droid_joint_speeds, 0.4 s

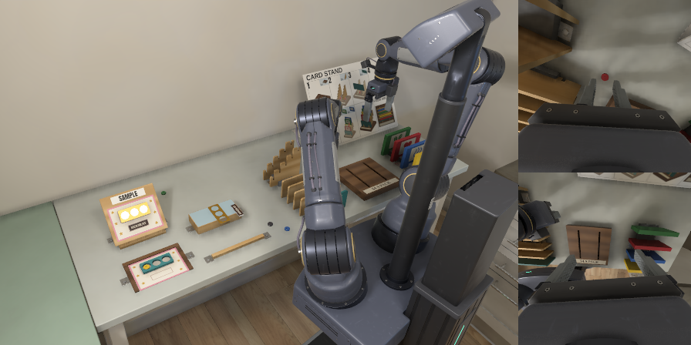R joints -2 0 -16 95 -20 80 -11, 364 -378 229, 0 0 -100, 0 -100 0, 110. L joints -45 67 5 61 -20 68 68, 437 -207 44, 0 0 -100, 18 -98 0, 31. Torso joints 478. Base. Camera -367 803 932, 60 -54 -59, -65 -76 2

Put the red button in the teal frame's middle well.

[0.00, 0.00, 0.00, 0.00, 0.00, 0.00, 0.00, 0.00, 0.02, 0.09, -0.02, 0.03, -0.01, -0.12, 0.00, 0.72, 0.000, 0.000, 0.000, 0.000]
